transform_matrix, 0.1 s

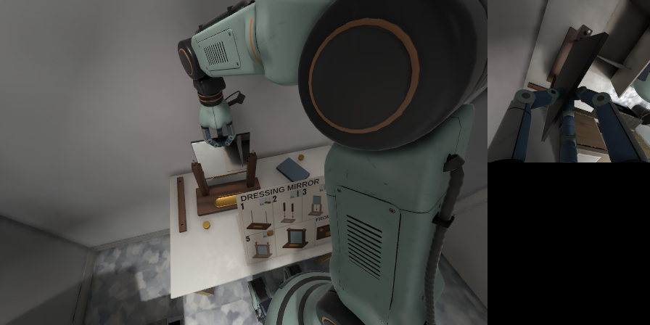R 447 136 333, -5 -6 -100, -99 14 5, 0, tips 0 -14 143, 5 2 143, -4 2 143. Base. Camera 45 188 758, 58 -18 -80, -30 -96 0
matrix: -0.132 -0.990 -0.054 0.447 -0.989 0.135 -0.057 0.136 0.063 0.046 -0.997 0.333; gripper: 0.000; thumb: 0.000 -0.014 0.143; index: 0.005 0.002 0.143; middle: -0.004 0.002 0.143
base: 0.000 0.000 0.000

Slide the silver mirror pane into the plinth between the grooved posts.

matrix: -0.141 -0.989 -0.055 0.447 -0.988 0.144 -0.056 0.136 0.063 0.046 -0.997 0.294; gripper: 0.032; thumb: 0.000 0.010 0.127; index: -0.027 -0.015 0.110; middle: 0.026 -0.015 0.111
